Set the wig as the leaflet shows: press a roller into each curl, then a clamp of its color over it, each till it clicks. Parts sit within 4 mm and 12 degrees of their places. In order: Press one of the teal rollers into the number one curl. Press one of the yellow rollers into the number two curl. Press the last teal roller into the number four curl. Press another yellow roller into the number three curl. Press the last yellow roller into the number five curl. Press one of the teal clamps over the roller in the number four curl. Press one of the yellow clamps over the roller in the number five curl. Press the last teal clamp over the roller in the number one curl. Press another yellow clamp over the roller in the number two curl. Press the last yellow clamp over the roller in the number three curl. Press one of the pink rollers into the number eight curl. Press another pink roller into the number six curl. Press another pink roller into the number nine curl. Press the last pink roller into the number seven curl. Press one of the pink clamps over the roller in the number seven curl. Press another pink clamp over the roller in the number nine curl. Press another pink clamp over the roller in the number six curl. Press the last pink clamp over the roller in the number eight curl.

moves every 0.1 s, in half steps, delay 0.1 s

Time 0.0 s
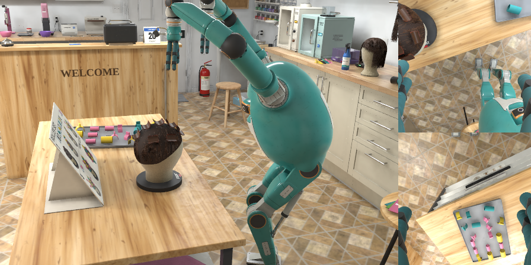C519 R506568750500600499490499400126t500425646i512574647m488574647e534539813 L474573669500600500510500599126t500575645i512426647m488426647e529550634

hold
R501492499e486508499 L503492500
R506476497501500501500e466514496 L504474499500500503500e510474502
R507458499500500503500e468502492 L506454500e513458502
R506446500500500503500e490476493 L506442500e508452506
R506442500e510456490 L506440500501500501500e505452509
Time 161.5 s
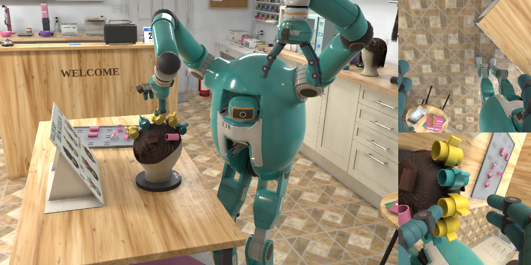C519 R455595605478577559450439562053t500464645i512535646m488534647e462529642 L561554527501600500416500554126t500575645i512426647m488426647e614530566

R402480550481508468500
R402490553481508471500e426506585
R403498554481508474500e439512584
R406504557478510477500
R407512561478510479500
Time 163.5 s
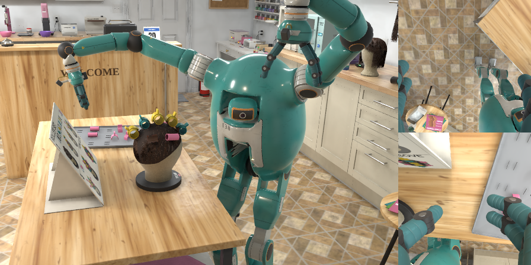C519 R375623683524597494468513594053t500464645i512535646m488534647e428559717 L561554527501600500416500554126t500575645i512426647m488426647e614530565

R468546595497510508500
R471546595500510508500
R474546595500510508500
R478546597501510510500
R481546597502510509500
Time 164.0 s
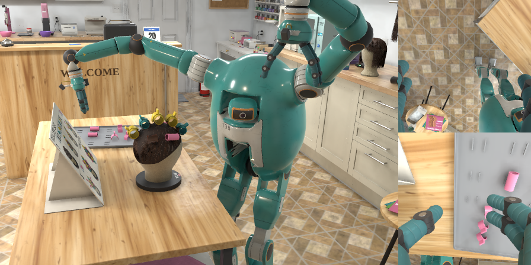C519 R368635708516598491476513596053t500464645i512535646m488534647e430563724 L561554527501600500416500554126t500575645i512426647m488426647e614530565

R485546598504508510500
R489546597505508512500
R493544599507508510500
R495544597508506512500
R498544592508506512500e498516513
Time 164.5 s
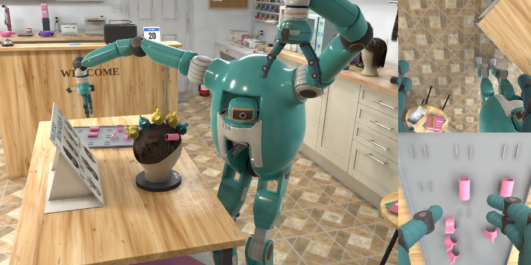C519 R365648735506600495483506598053t500464645i512535646m488534647e431566727 L561554527501600500416500554126t500575645i512426647m488426647e614530565

R501544581508504509500e498520507
R501548578508504509500e493526504
R502546561505504506500
R501532534503502503500
R501518513
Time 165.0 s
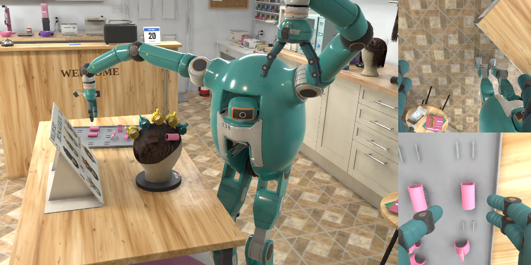C519 R364658750500600499486501599053t500464645i512535646m488534647e429572727 L561554527501600500416500554126t500575645i512426647m488426647e614530566

hold
hold
hold
R503514500503502500500t500504500i500496500m500496500
R504528499t500505500i500495500m500495500
R504536499t500505500i500495500m500495500
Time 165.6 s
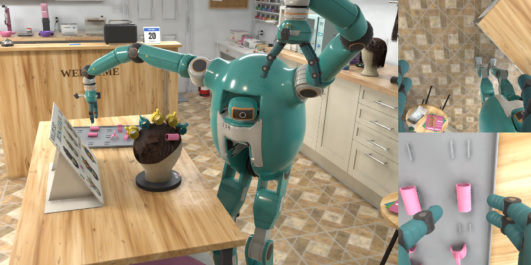C519 R365660751500600501486499599050t500466646i512533646m488533647e429573726 L561554527501600500416500554126t500575645i512426647m488426647e614530566

R503536500t500505500i500495500m500495500
R503534500t500505500i500495500m500495500
R501530499t500505500i500495500m500495500
R501524499t500505500i500495500m500495500
R500518500t500505500i500495500m500495500
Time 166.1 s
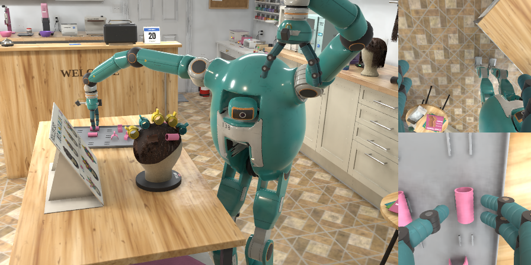C519 R365669750500600501486499599035t500474646i512526646m488526647e427579725 L561554527501600500416500554126t500575645i512426647m488426647e614530566

Rt500505500i500495500m500495500
Rt500505500i500495500m500495500
Rt500505500i500495500m500495500
Rt500505500i500495500m500495500
R500498500t500501500i500495500m500498500
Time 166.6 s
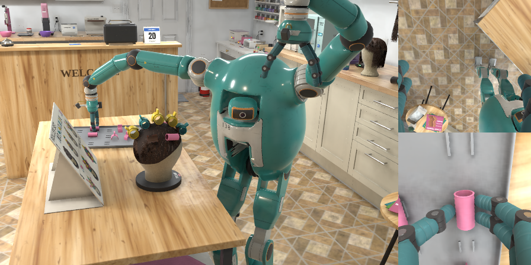C519 R365671750500600501486499599022t500481646i512519647m488519647e427580725 L561554527501600500416500554126t500575645i512426647m488426647e614530566

R500484500t500511495i500492497m500491496
R500464500t500523489i500483493m500482493
R502440496497500500500t500532482i500477489m500476489
R509428486496500498500
R526434463489500494500i500477489m500476489
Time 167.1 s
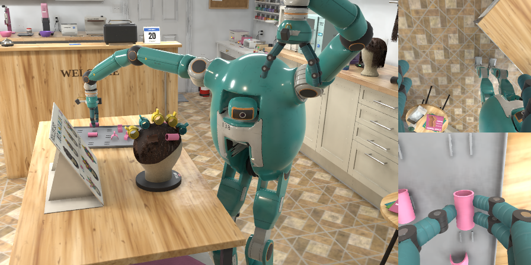C519 R366661750500600500486500599017t500483645i512517646m488517646e430570728 L560554527501600500416500554126t500575645i512426647m488426647e614530566

R542448437481498488500t500529484i500476489
R554462420478494485500
R559474413475494485500
R562478410475494485500
R562478410475494485500
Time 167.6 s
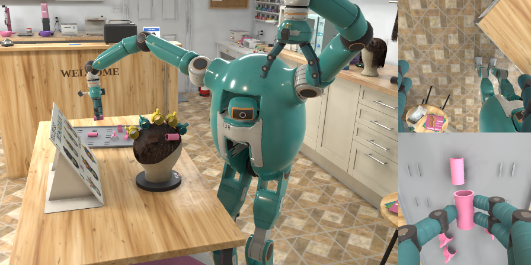C519 R379650730511598482484519597016t500484644i512517646m488517646e439558736 L561554527501600500416500554126t500575645i512426647m488426647e614530566

R560478412475494485500
R560478412475496485500
R560476412476496486500
R560476412476494489500
R560474415476494489500
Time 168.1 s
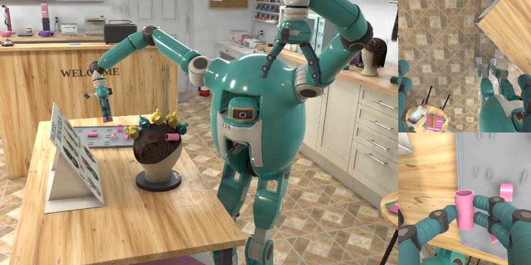C519 R395643706524590463482541589016t500484644i512517646m488517646e445553741 L561554527501600500416500554126t500575645i512426647m488426647e614530566

R560474415478494488500
R559472413478492488500
R559472413478492488500
R560470412479494489500
R559470413481494491500
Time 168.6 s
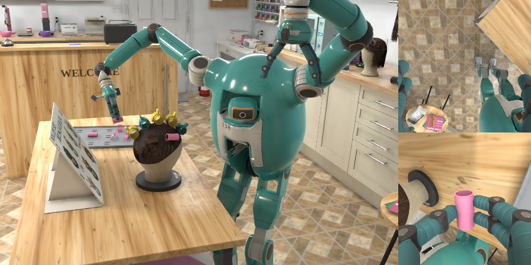C519 R412635682536578448481560578016t500484644i512517646m488517646e448551742 L561554527501600500416500554126t500575645i512426647m488426647e614530566

R559466413481494491500
R557466414481494491500
R557466414481494491500
R557462414481492491500
R556462416482492492500
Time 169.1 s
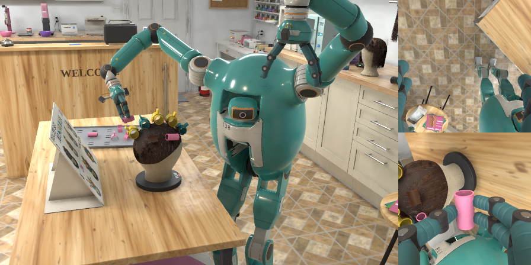C519 R428626658545565438483574565016t500484644i512517646m488517646e446552742 L561554527501600500416500554126t500575645i512426647m488426647e614530566

R556464419483494494500
R550474427486496494500
R543488438489496497500
R532502455493498498500
R522508468496500498500
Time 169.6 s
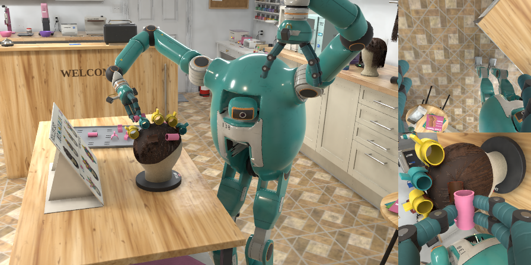C519 R442619639551554434483582554016t500484644i512517646m488517646e441555737 L561554527501600500416500554126t500575645i512426647m488426647e614530566

R512506483
hold
hold
hold
R502504496497498503500
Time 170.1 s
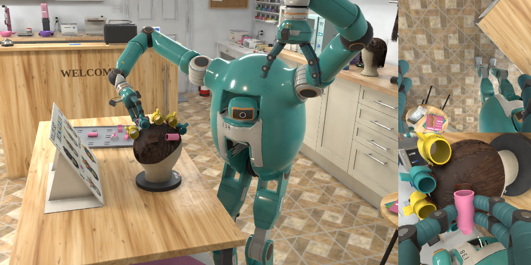C519 R444620636551553433484583553016t500484644i512517646m488517646e440556736 L561554527501600500416500554126t500575645i512426647m488426647e614530566

R505508487496496504500
R506510483494496505500
R508510482494496505500
R509510483499498501500
R511512485501502499500
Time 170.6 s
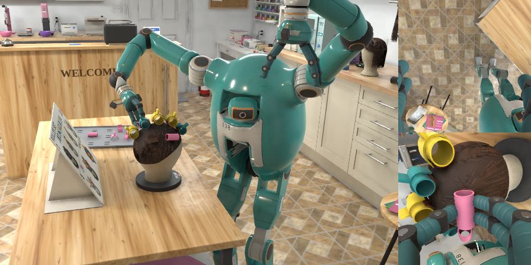C519 R446622632552553432479584550016t500484644i512517646m488517646e437557733 L561554527501600500416500554126t500575645i512426647m488426647e614530566

R509510486503504497500
R509510489503504494500
R509508489
R510510488t500528485i500475488m500475489
hold
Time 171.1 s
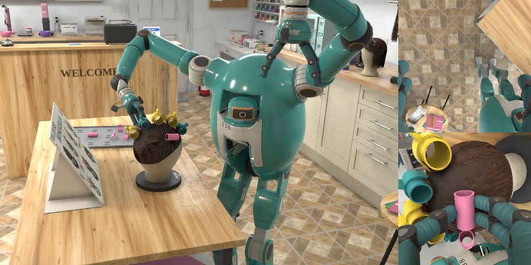C519 R447624630551552432483584551016t500484644i512517646m488517646e436558732 L560554528501600500416501554126t500575645i512426647m488426647e614530566

Rt500529484i500477489m500476489
hold
hold
R506504495
R501500501
R498498504
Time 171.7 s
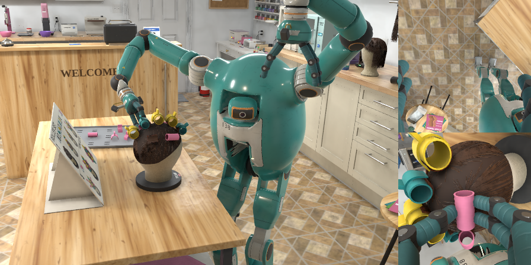C519 R447624630551552432483584551016t500484644i512517646m488517646e436558732 L560554527501600500416500554126t500575645i512426647m488426647e614530566

R497496506
R497494506
hold
hold
hold
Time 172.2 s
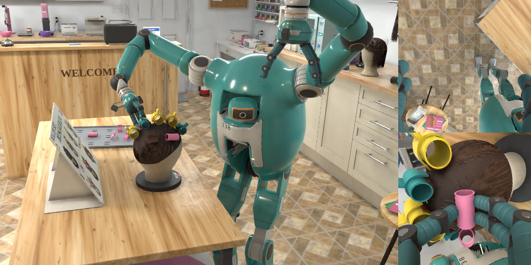C519 R447623630552552432483584551017t500485644i512518646m488518647e437558733 L561554527501600500416500554126t500575645i512426647m488426647e614530566

R497498503t500515493i500487495m500487495
R499500501t500499500i500499500m500499500
Rt500498500i500501500m500501500
R499500501t500498500i500502500m500502500
Rt500497500i500503500m500503500
R497498503t500492500i500508499m500508499
R490490512t500484501i500514500m500514500
R482482525t500486501
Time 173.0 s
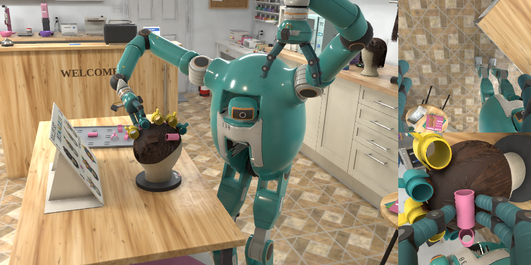C519 R446623631551552432483584551030t500477644i512524646m488524647e437557733 L561554527501600500416500554126t500575645i512426647m488426647e614530566

R469476540503500500500m500508500e524492529
R455476555506500503500t500496500
R444494569511502506500
R436514578519502509500i500501500
R436530581524504511500
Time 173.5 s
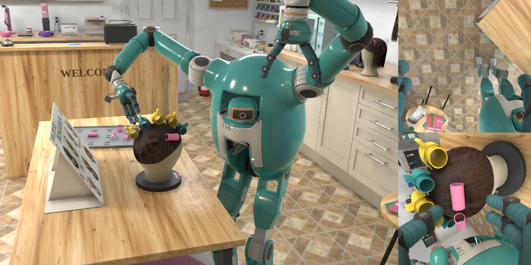C519 R435619645549558435481580557052t500465645i512534647m488534647e444554740 L561554527501600500416500554126t500575645i512426647m488426647e614530566

R436536581525504512500
R436538578526506514500
R435538580526506514500
R436536581525506512500
R436536581525506512500
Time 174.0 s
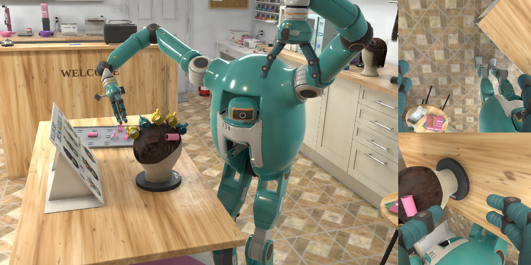C519 R417630667538577448476562574053t500465645i512534647m488534647e446552740 L561554527501600500416500554126t500575645i512426647m488426647e614530566

R436536581526508514500
R437536580526508514500
R437536580525508512500
R436536581525508512500e489512494
R436534581525508515500
